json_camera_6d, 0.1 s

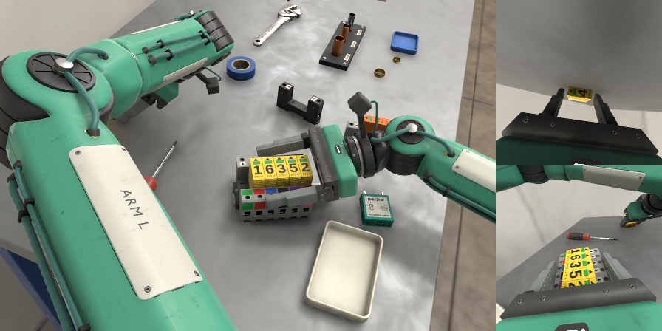R 32 14 651, -98 21 6, -11 -74 67, 90. L -231 -115 805, -78 47 41, 10 74 -67, 58. Camera 544, 4 -68 -74
{"right": {"position": [0.032, 0.014, 0.651], "rotation": [-0.185, -0.644, -0.742, -0.114, -0.736, 0.667], "gripper": 0.090}, "left": {"position": [-0.231, -0.115, 0.805], "rotation": [0.618, 0.480, 0.623, 0.097, 0.740, -0.666], "gripper": 0.058}}

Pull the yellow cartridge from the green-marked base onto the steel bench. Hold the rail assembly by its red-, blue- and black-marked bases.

{"right": {"position": [0.032, 0.023, 0.662], "rotation": [-0.206, -0.641, -0.740, -0.110, -0.736, 0.668], "gripper": 0.060}, "left": {"position": [-0.232, -0.114, 0.806], "rotation": [0.621, 0.478, 0.621, 0.097, 0.739, -0.666], "gripper": 0.058}}
